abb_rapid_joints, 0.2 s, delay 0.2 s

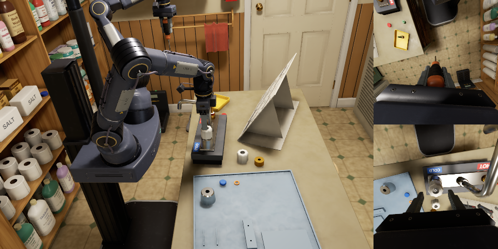R joints -9 30 25 105 -33 63 55, 399 -58 185, 0 1 -100, 6 100 1, 62. L joints -23 -28 -38 89 -37 105 45, 189 490 381, 0 -1 -100, -94 34 -1, 29. Torso joints 574. Base. Camera 488 -1055 867, -13 81 -57, 99 10 -10
T_ROB_R: MoveAbsJ [-8.6,29.7,25.3,105.5,-32.5,62.9,54.7], vmax, fine, tool0;
T_ROB_R: g_MoveTo 61.7;
T_ROB_L: MoveAbsJ [-22.7,-27.8,-38.0,89.0,-37.2,104.7,45.0], vmax, fine, tool0;
T_ROB_L: g_MoveTo 28.9;
Set_torso [574.1];
Set_base [0.0,0.0,0.0];

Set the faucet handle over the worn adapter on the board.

T_ROB_R: MoveAbsJ [-8.5,30.7,24.6,106.5,-33.5,60.9,55.4], vmax, fine, tool0;
T_ROB_L: g_MoveTo 0.1;
Set_base [-0.1,0.0,0.0];
